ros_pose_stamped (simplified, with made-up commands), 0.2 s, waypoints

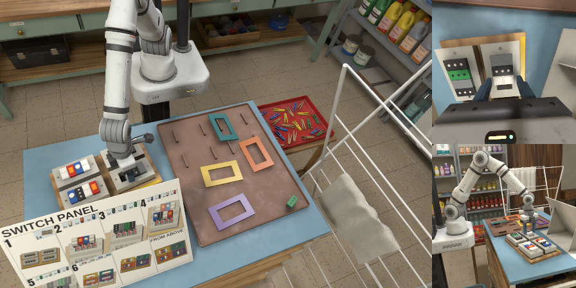R 530 -219 920, 1 0 -100, 98 18 1, 55. Base. Camera 1052 -190 1779, -51 28 -81, 35 93 10
pose: {position: {x: 0.5297, y: -0.2187, z: 0.9204}, orientation: {x: 0.641, y: 0.768, z: 0.004, w: 0.004}}
gripper: {position: 0.0547}
base: {forward: 0.0000, left: 0.0000, turn_left: 0.000}

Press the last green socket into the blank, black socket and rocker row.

pose: {position: {x: 0.5369, y: -0.2046, z: 0.9471}, orientation: {x: 0.654, y: 0.756, z: 0.004, w: 0.004}}
base: {forward: -0.0002, left: 0.0000, turn_left: 0.000}
